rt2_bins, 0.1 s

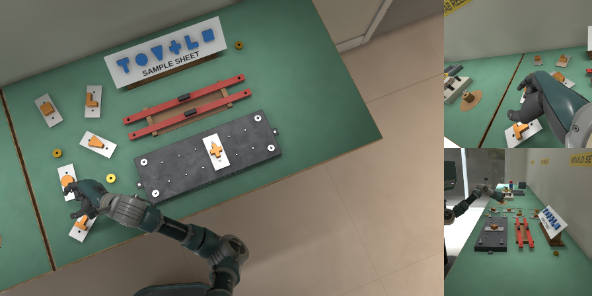R 438 213 126, -24 76 -61, 95 31 1, 35, tips 15 12 124, 15 81 126, 6 44 74, -10 40 66, -22 39 59. Base. Camera 190 -206 1485, 27 -2 -96, -7 -100 0

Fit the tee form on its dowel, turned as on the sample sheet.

0 127 127 127 128 128 135 161 128 128 128 128 128 128 128 128 128 128 128 128 128 128 128 128 128 128
